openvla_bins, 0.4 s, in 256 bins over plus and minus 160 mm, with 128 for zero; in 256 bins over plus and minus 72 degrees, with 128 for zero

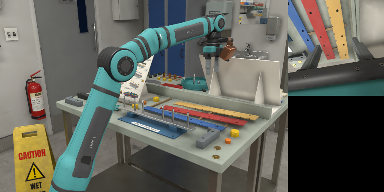R 337 -125 1251, 4 96 26, 67 -22 71, 74. Base. Camera 477, -3 -95 -30

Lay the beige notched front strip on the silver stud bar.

134 203 152 128 128 128 172 128 128 128
